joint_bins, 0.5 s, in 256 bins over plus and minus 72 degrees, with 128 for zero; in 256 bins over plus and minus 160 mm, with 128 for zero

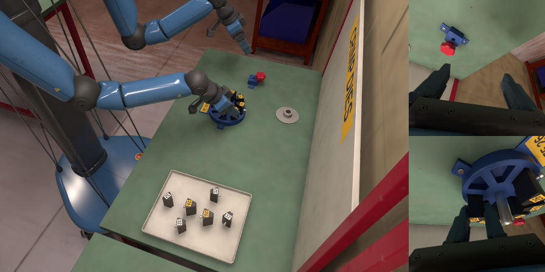R joints -41 24 69 9 -56 -15, 539 222 60, 37 49 -79, -80 60 0, 29. L joints 37 3 115 0 -86 0, 457 500 145, 42 32 -85, -60 80 0, 94. Torso joints 622. Camera 788 -462 800, -30 56 -78, 88 47 0

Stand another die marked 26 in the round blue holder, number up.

128 128 126 128 130 128 119 128 128 128 128 128 128 255 128
